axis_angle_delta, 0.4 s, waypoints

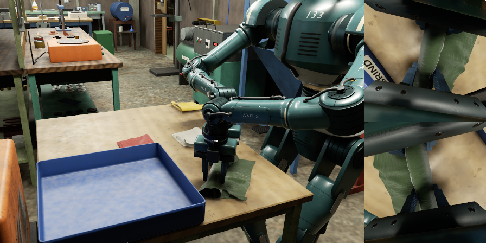R 371 3 21, 5 6 -100, 76 -65 0, 39. L 433 73 22, -5 -5 -100, -74 67 0, 39. Base. Camera 891 757 518, -43 -83 -37, -89 45 2

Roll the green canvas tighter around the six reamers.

right position: 0.1 0.1 0.0; rotation: 0.58 -0.67 -0.45 0.1; gripper: 3.4
left position: 0.0 -0.2 -0.1; rotation: -0.81 0.01 0.58 0.2; gripper: 3.4
base: 0.0 0.0 0.0
